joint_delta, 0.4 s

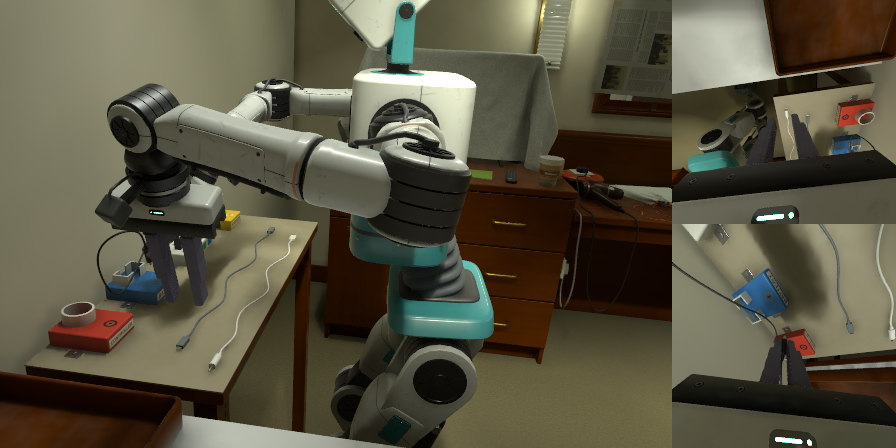R joints 90 -2 -96 88 -120 68 46, 500 160 131, 47 28 -84, -73 65 -19, 11. L joints 78 96 -69 111 -69 93 -74, 329 414 188, 0 -30 -95, 100 -2 0, 29. Torso joints 338. Base. Camera 62 1032 527, 10 -94 -34, -99 -12 5

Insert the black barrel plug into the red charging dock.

R430419507388385390584489 B500500500
